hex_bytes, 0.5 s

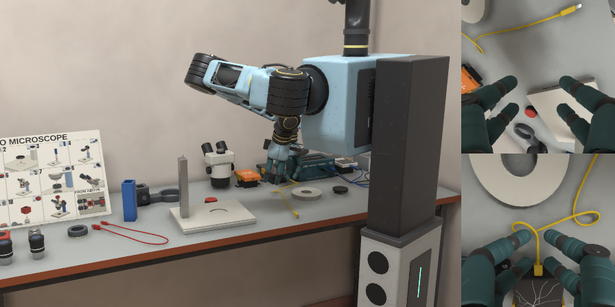R 214 550 1780, 0 100 6, -92 2 -39, 13, tips 19 -15 131, 19 14 131, -19 14 131, -19 -15 131. L 130 464 1512, -16 92 35, -18 33 -93, 46, tips 19 31 131, 19 -31 131, -19 -31 131, -19 31 131. Base. Camera 607, 0 25 97, 100 1 0

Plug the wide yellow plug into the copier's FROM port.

8CE7F96357C859E829D5780080E7FF8008008008007F480A8008148008F086F85066D70B3F595F800800800800800800800800800800800800800800800
